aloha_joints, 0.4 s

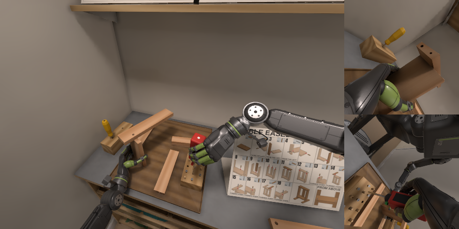R joints 76 74 -80 117 130 -60 -128, 389 -181 219, 50 49 -71, -76 65 -9, 36, tips 15 22 124, 21 73 125, 5 72 125, -12 71 121, -27 69 109. L joints 12 16 -35 79 47 15 67, 558 40 82, 49 -87 10, -87 -49 0, 82, tips 16 1 124, 21 -103 125, 4 -89 126, -12 -93 122, -27 -101 104. Torso joints 453. Base. Head -13 38. Camera 107 -21 635, 77 -17 -61, -22 -98 0
[0.211, 0.276, -0.616, 1.385, 0.820, 0.266, 1.167, 0.85, 0.016, 0.001, 0.124, 0.021, -0.103, 0.125, 0.004, -0.089, 0.126, -0.012, -0.093, 0.122, -0.027, -0.101, 0.104, 1.320, 1.287, -1.394, 2.035, 2.271, -1.039, -2.231, 0.37, 0.015, 0.022, 0.124, 0.021, 0.073, 0.125, 0.005, 0.072, 0.125, -0.012, 0.071, 0.121, -0.027, 0.069, 0.109, 0.453, 0.000, 0.000, 0.000, -0.222, 0.659]

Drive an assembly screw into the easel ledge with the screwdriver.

[0.212, 0.277, -0.620, 1.382, 0.822, 0.273, 1.175, 0.69, 0.014, -0.054, 0.115, 0.021, -0.081, 0.129, 0.005, -0.076, 0.124, -0.010, -0.084, 0.122, -0.028, -0.092, 0.108, 1.317, 1.254, -1.396, 2.014, 2.259, -1.031, -2.221, 0.22, 0.015, 0.062, 0.108, 0.020, 0.050, 0.119, 0.005, 0.060, 0.122, -0.012, 0.063, 0.120, -0.027, 0.067, 0.109, 0.453, 0.000, 0.000, 0.000, -0.222, 0.659]
